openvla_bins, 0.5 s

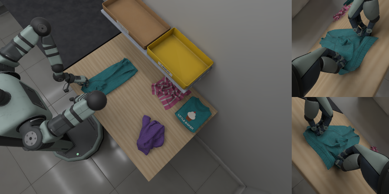R -362 10 1169, -14 19 97, 62 -75 23, 0, tips 15 37 102, 17 49 105, 3 48 104, -11 44 102. L -433 -82 1197, 5 42 91, -92 38 -12, 0, tips 14 -41 101, 21 -46 105, 3 -46 104, -11 -46 100. Base. Camera 1963, 6 -32 -95

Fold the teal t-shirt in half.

136 116 109 128 128 128 0 128 128 128 128 128 128 128 128 128 128 128 128 135 115 109 128 128 128 0 128 128 128 128 128 128 128 128 128 128 128 128 128 128 128
